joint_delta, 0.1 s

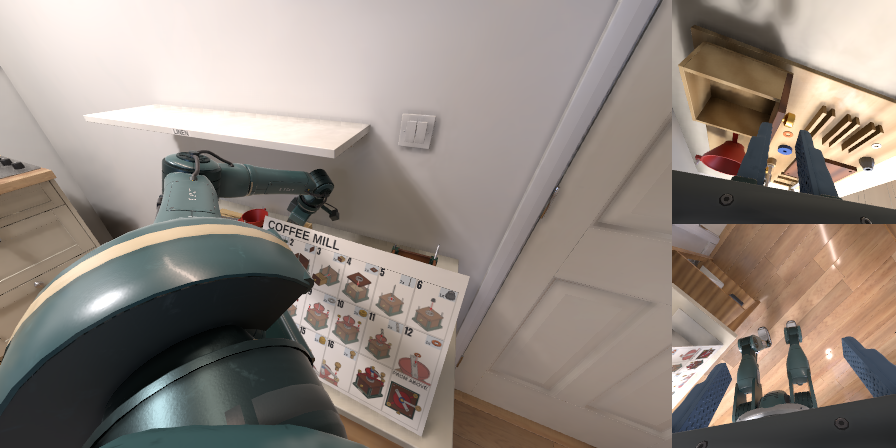R joints 136 36 -104 99 -52 98 -119, 391 -143 418, 0 0 -100, 0 -100 0, 110. L joints 87 88 -106 82 -113 86 -51, 302 677 104, -28 41 -87, -77 -63 -5, 25. Torso joints 413. Base. Head 57 34. Camera 77 74 560, 45 69 -56, 84 -54 0

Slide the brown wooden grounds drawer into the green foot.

R500500500499500500499500 L492515507446514458383500 B500500500
